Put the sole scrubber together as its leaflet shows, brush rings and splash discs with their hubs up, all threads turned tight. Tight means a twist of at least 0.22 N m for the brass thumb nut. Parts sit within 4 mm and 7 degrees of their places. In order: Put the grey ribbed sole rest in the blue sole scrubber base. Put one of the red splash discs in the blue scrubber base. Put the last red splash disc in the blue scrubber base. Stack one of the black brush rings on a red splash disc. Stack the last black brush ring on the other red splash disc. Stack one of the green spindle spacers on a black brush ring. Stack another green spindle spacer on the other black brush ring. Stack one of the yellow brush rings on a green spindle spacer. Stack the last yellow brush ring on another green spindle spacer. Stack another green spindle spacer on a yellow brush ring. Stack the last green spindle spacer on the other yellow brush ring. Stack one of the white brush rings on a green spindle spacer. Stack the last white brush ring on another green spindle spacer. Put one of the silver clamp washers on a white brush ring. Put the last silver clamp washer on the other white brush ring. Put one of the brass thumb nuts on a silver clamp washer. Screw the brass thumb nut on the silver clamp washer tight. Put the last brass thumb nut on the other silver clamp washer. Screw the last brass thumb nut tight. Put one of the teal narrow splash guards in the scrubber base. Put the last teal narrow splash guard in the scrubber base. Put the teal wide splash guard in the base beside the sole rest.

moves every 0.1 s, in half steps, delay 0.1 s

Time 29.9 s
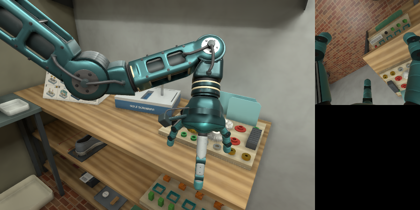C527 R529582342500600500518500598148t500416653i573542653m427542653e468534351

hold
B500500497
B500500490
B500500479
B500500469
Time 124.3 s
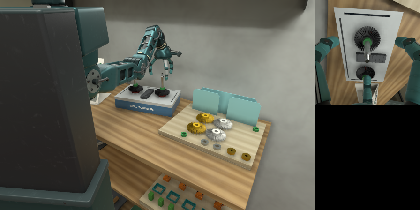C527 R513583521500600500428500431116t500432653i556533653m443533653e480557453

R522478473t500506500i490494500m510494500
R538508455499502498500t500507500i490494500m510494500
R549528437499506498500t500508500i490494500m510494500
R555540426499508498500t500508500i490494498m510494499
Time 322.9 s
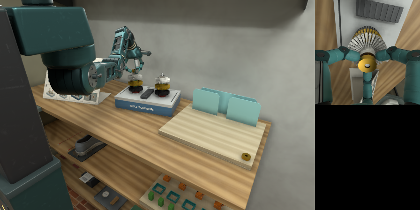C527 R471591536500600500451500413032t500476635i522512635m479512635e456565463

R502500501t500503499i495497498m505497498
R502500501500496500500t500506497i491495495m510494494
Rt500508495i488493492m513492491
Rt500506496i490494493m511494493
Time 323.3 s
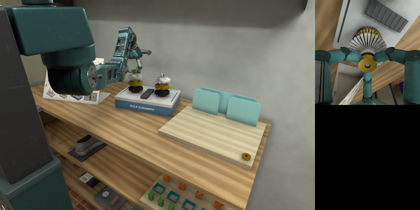C527 R471591536500600500461500408028t500478635i519511635m480511635e457566462

R501498498500504500500i490495494
R501498498500528500500
R500498500500558500500
R501498498500572500500
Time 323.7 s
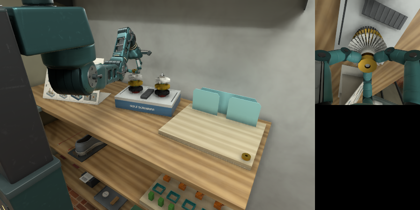C527 R471591536500600500441500419027t500478634i519511635m480511635e455564463

R501498498500572500500t500506497i490494494m511494493
R500498500500570500500t500508496i488494493m513493492
R500498500500568500500
R500498500500546500500t500503498i494497497m506497497
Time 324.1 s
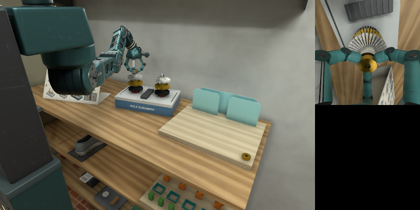C527 R471591536499600500408499461027t500479634i519511634m481511635e451552465

R500498500501518498500t500499500i499500500m500500501
Rt500498500i501500500m499501500
Rt500498500i501501500m499501500
Rt500498499i502501499m498501499
hold
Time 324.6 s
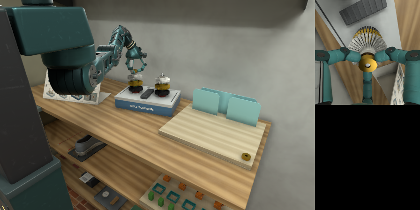C527 R471591536500600501405500468033t500476634i522512635m478513635e451549466

Rt500499500
hold
R500500500500480500500t500498501i500500501m500500501
R500500500500450500500t500500502i501501502m499500502
R501502498497434501500t500503502i498499502m503498502
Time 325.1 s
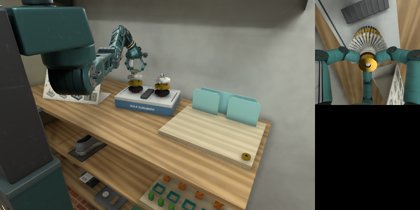C527 R471591536500600501412500452035t500474635i522513635m477513636e452556465

R503500499498434499500t500501501i499500501m501499501
R502500501502454501500t500504498i495497497m505497497
R500500500502480501500t500506496i491495494m509495494
Rm509495494
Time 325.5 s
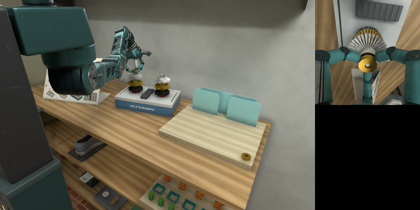C527 R471591536500600500434500425029t500478635i520512635m480512635e454563463

Rt500504498i493496497m507496496
Rt500506497i490495495m509495494
Ri490494494m510494494
R501498498500520500500
R501498498500550500500
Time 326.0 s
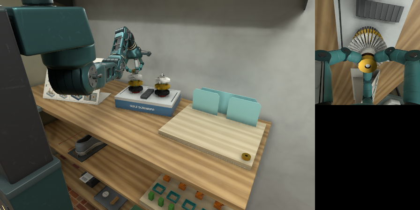C527 R471591536500600501429500429028t500479635i519511635m480511635e453562464

R500498500500564500500
R500498500500566500500t500506496
R500498500500548500500i489494493m510494493
R500498500500522500500t500508495i488493492m512493492
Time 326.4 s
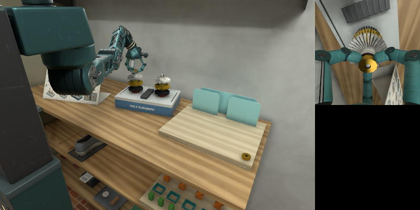C527 R471591536500600500406500466028t500479635i520511635m480511635e451550466

Rt500508496
hold
Rt500507496
Rt500503498i494497497m506497497
Rt500499500i499500500m501500500
Ri501500500m499500500
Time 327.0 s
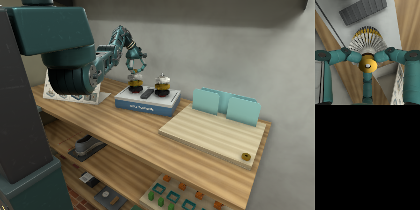C527 R471591536500600500405500468029t500478635i520512635m480511636e451549466

Rt500498500i501501500m499501500
Rt500498499i501501499m498501499
Rt500497499i502501499m498501499
hold
Rt500499500
Rt500499501i500500501m499500501
Rt500498502i501500501
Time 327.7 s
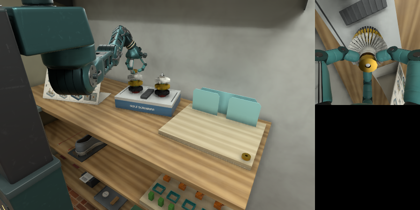C527 R471591536500600500405500468037t500473636i523513636m477513636e451549466

Rm499501501
Ri501500501
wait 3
R500500500500480500500
R500500500500452500500
R501500498500434500500
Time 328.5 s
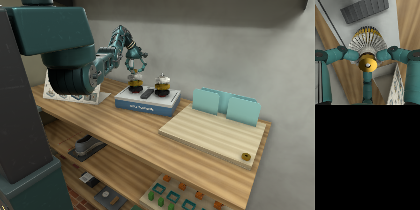C527 R471591536500600500412500452038t500472636i524514636m476514636e452555465

R501500498500422500500t500505500i496498500m504498500
R502500501500406500500
R502500501500418500500i496498500
R503498499500458500500t500501499i498499499m502499499
